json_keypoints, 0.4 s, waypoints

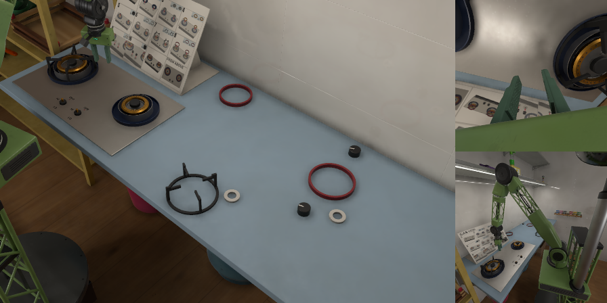R 636 -26 965, 0 0 -100, -32 95 0, 39. Base. Camera -559 -1259 2077, 62 35 -70, 49 -87 0
{"arm": {"points": [636.3, -26.0, 1084.6, 645.2, -54.5, 964.7, 626.5, 1.6, 964.6]}, "base": [0.0, 0.0, 0.000]}

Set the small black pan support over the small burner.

{"arm": {"points": [636.2, -25.8, 1084.7, 645.1, -54.3, 964.7, 626.3, 1.8, 964.6]}, "base": [-0.9, -4.8, -0.051]}
